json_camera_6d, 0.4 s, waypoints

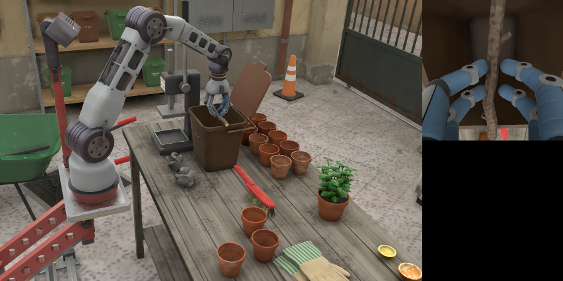R 24 -122 1834, -3 87 49, 93 -15 33, 13, tips 19 -12 146, 18 18 147, -18 15 147, -18 -14 146. Base. Camera 1029, 3 -87 -49
{"arm": {"position": [0.024, -0.122, 1.834], "rotation": [-0.366, -0.462, 0.808, 0.930, -0.153, 0.334], "gripper": 0.013, "thumb": [0.019, -0.012, 0.146], "index": [0.018, 0.018, 0.147], "middle": [-0.018, 0.015, 0.147], "ring": [-0.018, -0.014, 0.146]}, "base": [0.000, 0.000, 0.000]}

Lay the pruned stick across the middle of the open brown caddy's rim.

{"arm": {"position": [0.025, -0.134, 1.827], "rotation": [-0.366, -0.461, 0.808, 0.930, -0.153, 0.334], "gripper": 0.017, "thumb": [0.019, -0.014, 0.146], "index": [0.018, 0.020, 0.147], "middle": [-0.018, 0.017, 0.147], "ring": [-0.018, -0.016, 0.147]}, "base": [0.000, 0.000, 0.000]}
